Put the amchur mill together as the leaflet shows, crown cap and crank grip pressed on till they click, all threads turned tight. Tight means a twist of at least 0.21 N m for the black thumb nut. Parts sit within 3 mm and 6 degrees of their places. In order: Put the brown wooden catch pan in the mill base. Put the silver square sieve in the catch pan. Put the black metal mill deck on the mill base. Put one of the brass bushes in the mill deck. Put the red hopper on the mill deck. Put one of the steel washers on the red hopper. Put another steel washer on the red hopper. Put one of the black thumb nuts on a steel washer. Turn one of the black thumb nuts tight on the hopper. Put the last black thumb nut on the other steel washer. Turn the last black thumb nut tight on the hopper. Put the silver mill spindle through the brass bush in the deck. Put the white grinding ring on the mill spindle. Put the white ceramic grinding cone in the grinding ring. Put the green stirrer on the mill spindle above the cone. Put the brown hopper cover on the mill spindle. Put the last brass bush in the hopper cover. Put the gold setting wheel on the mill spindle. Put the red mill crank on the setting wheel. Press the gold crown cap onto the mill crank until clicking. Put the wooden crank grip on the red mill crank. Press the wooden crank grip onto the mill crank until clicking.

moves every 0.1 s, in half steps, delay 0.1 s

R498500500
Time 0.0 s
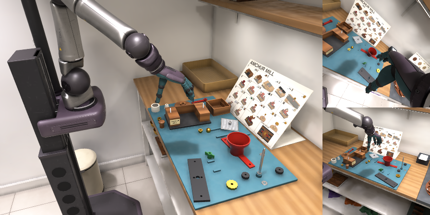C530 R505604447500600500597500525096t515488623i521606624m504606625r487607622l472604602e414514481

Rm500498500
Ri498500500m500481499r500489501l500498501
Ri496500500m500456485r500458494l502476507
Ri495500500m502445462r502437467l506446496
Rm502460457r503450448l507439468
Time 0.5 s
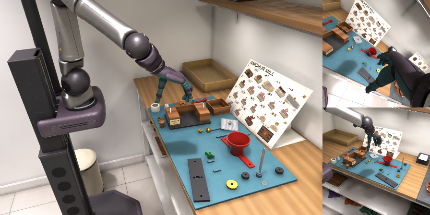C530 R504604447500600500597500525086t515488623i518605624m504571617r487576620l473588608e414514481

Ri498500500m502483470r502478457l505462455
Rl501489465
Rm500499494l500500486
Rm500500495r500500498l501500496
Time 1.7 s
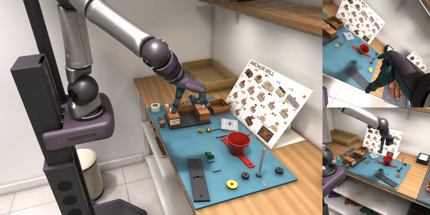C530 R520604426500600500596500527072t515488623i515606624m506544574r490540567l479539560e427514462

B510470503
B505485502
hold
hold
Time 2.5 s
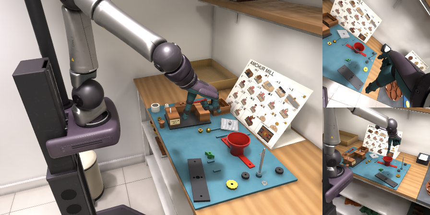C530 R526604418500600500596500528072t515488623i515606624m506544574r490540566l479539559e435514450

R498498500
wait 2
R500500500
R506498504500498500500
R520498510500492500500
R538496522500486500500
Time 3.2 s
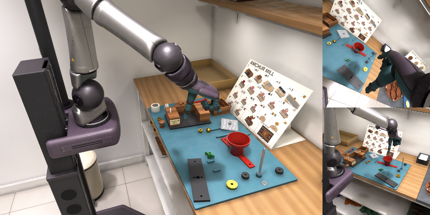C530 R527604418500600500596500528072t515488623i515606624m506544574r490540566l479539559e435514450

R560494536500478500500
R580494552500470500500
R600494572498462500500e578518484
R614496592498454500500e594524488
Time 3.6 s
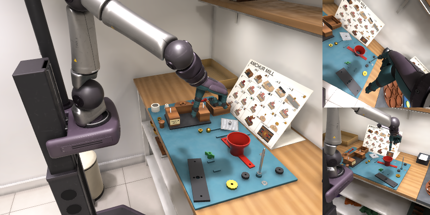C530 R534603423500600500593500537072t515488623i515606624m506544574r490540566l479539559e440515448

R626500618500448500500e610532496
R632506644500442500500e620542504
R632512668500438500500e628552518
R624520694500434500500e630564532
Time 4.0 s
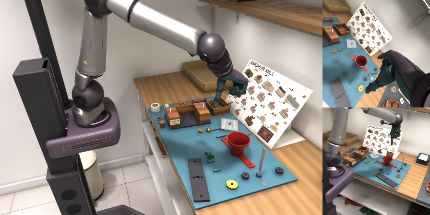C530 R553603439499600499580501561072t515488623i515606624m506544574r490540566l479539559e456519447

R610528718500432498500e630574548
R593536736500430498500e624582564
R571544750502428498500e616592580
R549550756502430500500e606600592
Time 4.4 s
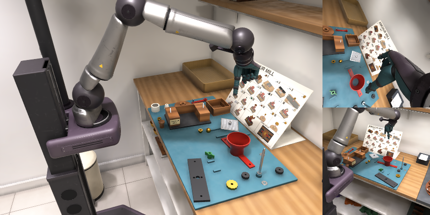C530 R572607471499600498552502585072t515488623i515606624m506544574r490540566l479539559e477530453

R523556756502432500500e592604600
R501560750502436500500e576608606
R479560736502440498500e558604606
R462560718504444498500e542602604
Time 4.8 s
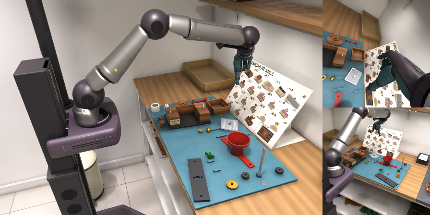C530 R578616511499600498517502598072t515488623i515606624m506544574r490540566l479539559e492546468

R450556694504450498500
R444552666502456500500
R444544638502462500500
R450536608502470500500
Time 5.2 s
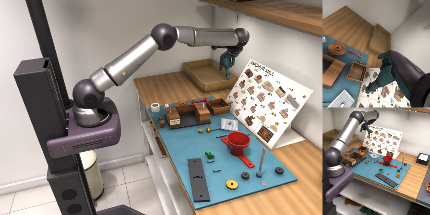C530 R572625544500600499488501599072t515488623i515606624m506544574r490540566l479539559e498561484

R458528578502478500500
R472518548502486500500
hold
R492502508
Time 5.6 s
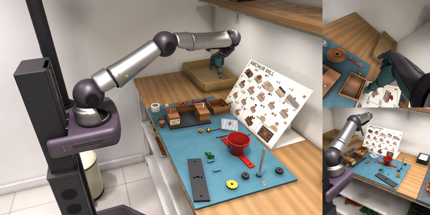C530 R565630559500600500474500597072t515488623i515606624m506544574r490540566l479539559e498569492

hold
hold
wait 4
R496496494
hold
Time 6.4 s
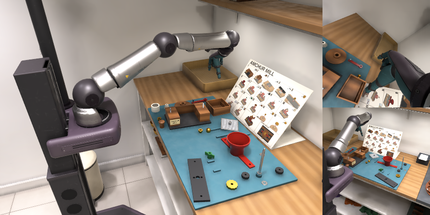C530 R564631560500600500473500596072t515488623i515606624m506544574r490540566l479539559e498570492

R496496494
hold
hold
R498520496t500504501i500496501
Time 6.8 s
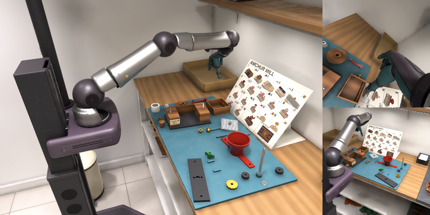C530 R564631560500600500473500596072t515488623i515606624m506544574r490540566l479539559e498569492

R498542496t500512501i500489501
R496556496t500512501i500487501
R498552498t500513500i500487500
R496538498t500512500i500487500
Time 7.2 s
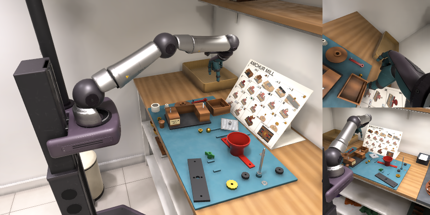C530 R564637560500600500473500596054t515500624i515593625m506544574r490540566l479539559e498570492

R498524498t500513500i500487500
Rt500513500i500487500
Rt500510500i500495500
Rt500502500i500496500
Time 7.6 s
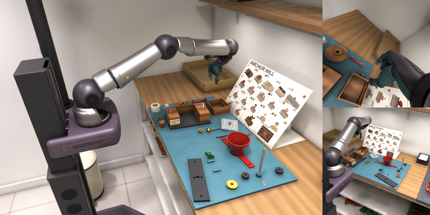C530 R564641560500600500473500596030t515515624i515577625m506544574r490540566l479539559e499572492

R498498496t500502500
Rt500498500i499500500
Rt501510499i501490499m500500499r500500498l500500499
Rt500501500i500499500m501500500r500500499l500499500
R498506496t500514497i501487497m500500498r500500498l500500499e498514508
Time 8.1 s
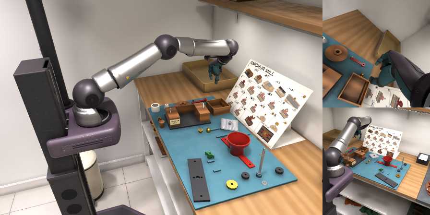C530 R564641560500600500473500596025t515519624i515573625m506543574r490540566l478539559e499572492

R498522498t499498500i499504500m500500501r500500501l501500501e498530508
R496540498e500548506
R498558498e502562502
R498570496e504570500
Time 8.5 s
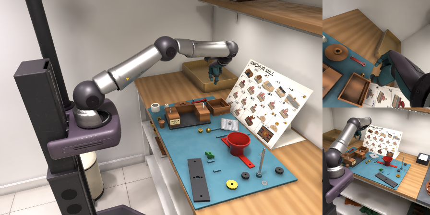C530 R564644560500600500473500596020t515523624i515571625m506543574r490540566l479539559e499575493

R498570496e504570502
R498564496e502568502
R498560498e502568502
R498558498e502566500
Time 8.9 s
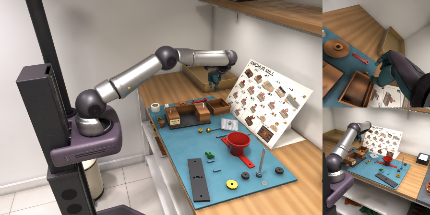C530 R564655560500600500473500596023t515520624i515574625m506543575r490540566l479539560e499585493

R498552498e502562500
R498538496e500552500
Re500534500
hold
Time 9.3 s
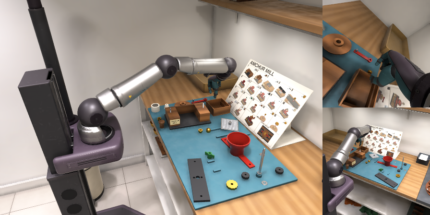C530 R564663560500600500473500596023t515520624i515574625m506543575r490540566l479539560e499594493

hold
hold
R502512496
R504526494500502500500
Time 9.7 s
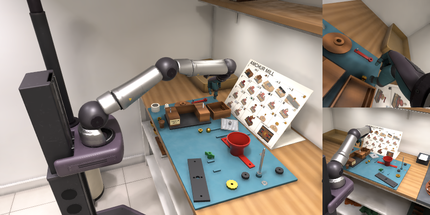C530 R564664560500600500473500596023t515520624i515574625m506543575r490540566l479539560e499595493

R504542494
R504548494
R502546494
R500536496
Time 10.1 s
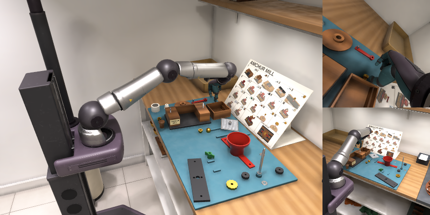C530 R565670559500600500474500597023t515520624i515574625m506543575r490540566l479539560e500598493

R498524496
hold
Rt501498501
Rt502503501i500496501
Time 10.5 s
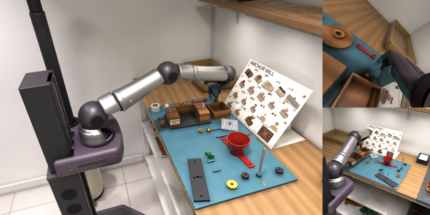C530 R565674560500600500474500596021t514523624i515574625m506543575r490540566l479539560e500600493

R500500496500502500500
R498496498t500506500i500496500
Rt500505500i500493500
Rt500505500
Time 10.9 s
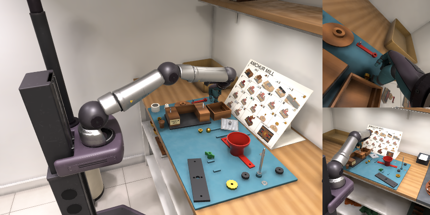C530 R565675559500600499474500597017t515525625i515570626m506543575r490540566l479539560e500600493

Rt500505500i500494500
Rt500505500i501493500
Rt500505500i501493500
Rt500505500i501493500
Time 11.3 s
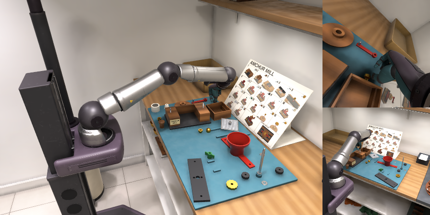C530 R565675559500600499475501597007t515532625i515563626m506543575r490540566l479539560e500600493

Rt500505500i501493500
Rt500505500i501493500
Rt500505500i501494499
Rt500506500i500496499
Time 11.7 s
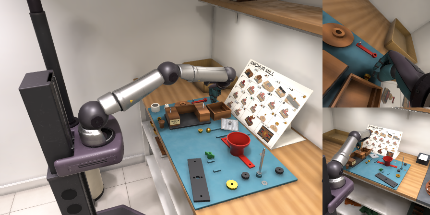C530 R565675559500600499475501597000t515538625i517554626m506543575r490540566l479539560e500600493

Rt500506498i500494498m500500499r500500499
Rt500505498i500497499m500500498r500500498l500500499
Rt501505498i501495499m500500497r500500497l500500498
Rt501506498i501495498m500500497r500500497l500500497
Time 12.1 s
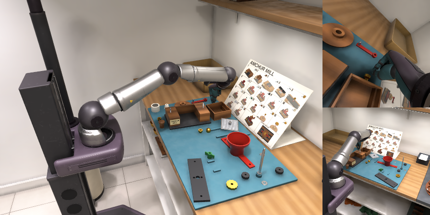C530 R565675559500600499475501597000t515540625i517551626m506544574r490540565l479539559e500600493

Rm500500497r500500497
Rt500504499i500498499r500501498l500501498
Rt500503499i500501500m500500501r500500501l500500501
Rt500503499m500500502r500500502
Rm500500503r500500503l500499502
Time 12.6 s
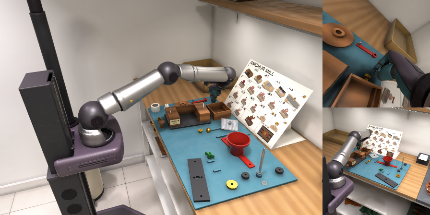C530 R565675559500600499475501597000t515538625i517549625m506544570r490541562l478540556e500600493

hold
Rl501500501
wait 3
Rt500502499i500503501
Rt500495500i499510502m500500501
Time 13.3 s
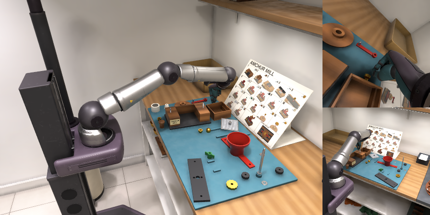C530 R565675559500600499475501597000t515538625i517550625m506544573r490541565l479539559e500600493

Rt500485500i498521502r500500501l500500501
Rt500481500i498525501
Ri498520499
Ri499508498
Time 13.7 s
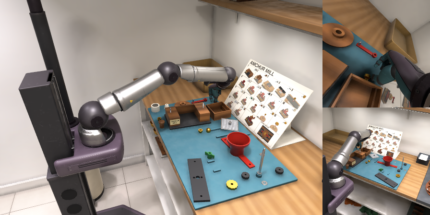C530 R565675559500600499475501597020t515523625i515571627m506544574r490541566l479539559e500600493

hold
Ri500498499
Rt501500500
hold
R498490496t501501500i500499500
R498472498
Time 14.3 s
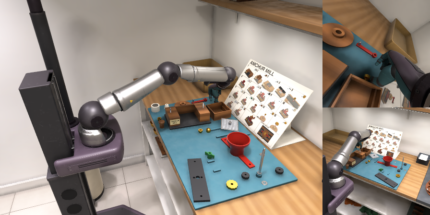C530 R565675559500600499475501597025t515520625i515574625m506544574r490541566l479539560e500600493

R498450498
R498430498
R498432498
R498456498
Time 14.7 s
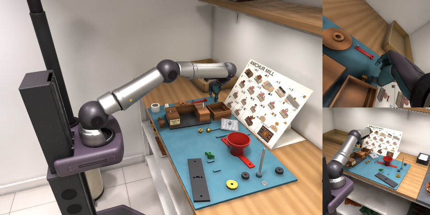C530 R565668559500600499475501597024t515520625i515574625m506544574r490541566l479539560e500598493

R498484498
R498502498
R498506496
hold
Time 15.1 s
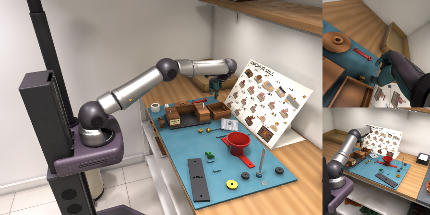C530 R565664559500600499475501597024t515520625i515574625m506544574r490541566l479539560e499596493

hold
R498498498
hold
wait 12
R494492472502498500500
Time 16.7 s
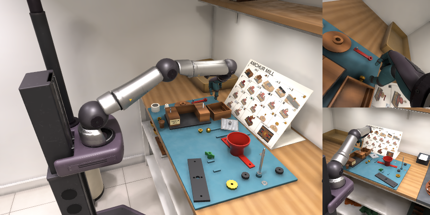C530 R565665559500600499475501597024t515520625i515574625m506544574r490541566l479539560e499596493

R490486448502496500500
R488490436
R488498442
R490506462500498500500
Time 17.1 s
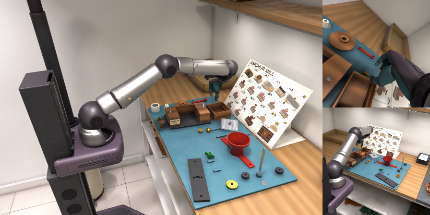C530 R564664553500600500473500596024t515520625i515574625m506544574r490541566l479539560e499591489

R494506476
hold
hold
hold
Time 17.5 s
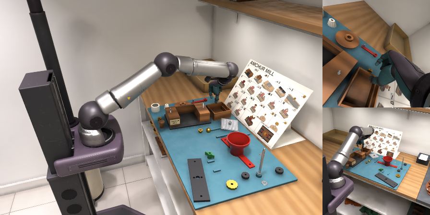C530 R563665549500600500472500596024t515520625i515574625m506544574r490541566l479539560e498588487

hold
R498510496
R498524496
R498540494
R498546494
R498542496
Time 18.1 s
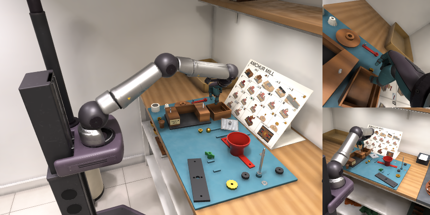C530 R563668549500600500472500596024t515520625i515574625m506544574r490541566l479539560e499589487

R498534496
hold
hold
R498502498
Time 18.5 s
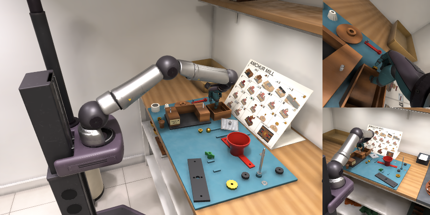C530 R563674548500600500472500596024t515520625i515574625m506544574r490541566l479539560e500592487

Rt500505500i500495500
hold
Rt500505500i500495500
Rt500505500i500495500
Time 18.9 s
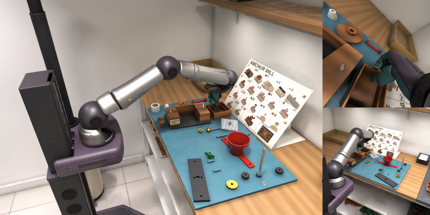C530 R563674548500600500472500596019t515523625i515570625m506543574r490541566l479539560e500592487

Rt500505500i500495500
Rt499505500i500495500
Rt500505500i500500499
Rt500503499i500496499
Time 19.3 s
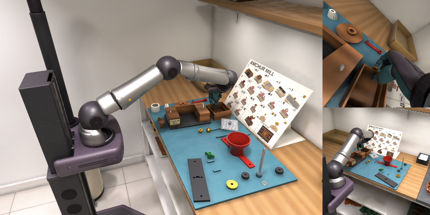C530 R563674548500600500472500596012t515529625i515567626m506543574r490541566l479539560e500592487

Rt501510497i502488497m500500498r500500498l500500498
Rt501516494i503481494m500500497r500500497
Rt501519493i503479493m500500497l501500497
Rm500500497r500500497
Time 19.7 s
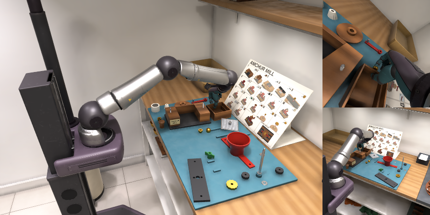C530 R563675548500600500472500596009t515530624i515564625m506544571r490541564l479539557e500592487

Rt502519494i503481494m500500497r500500497l501501497
Rm500500497r500500497
Rm500500497r500500497l500500498
Rm500500497r500500497l500500498
hold
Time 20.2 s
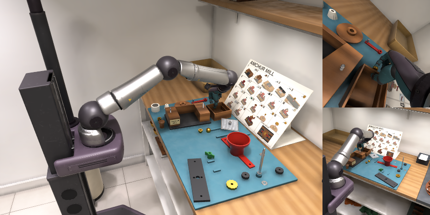C530 R563675548500600500472500596009t515530624i515564625m507544568r490541560l479540554e500592487

R500494498m500500497r500501498l500501498
R500478498
R498454498
R498418498m500501499r499501499l500501499
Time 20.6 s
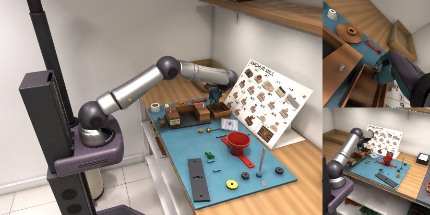C530 R563674548500600500472500596009t516530624i515564625m507544564r490541558l479541552e500592487

R496392496500502500500e478456502
R494380492500520500500
R486386486500542500500r500501499
R478408478500566500500
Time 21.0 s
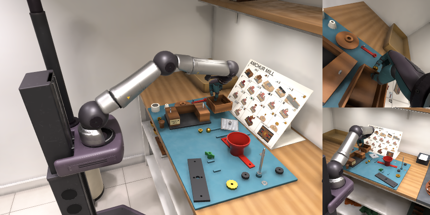C530 R563660548500600500474500597010t515530624i515564625m507545563r490542557l478542551e497585486

R470428468500582500500
R464452462500590500500
R460468458500592500500
R458482456498592500500
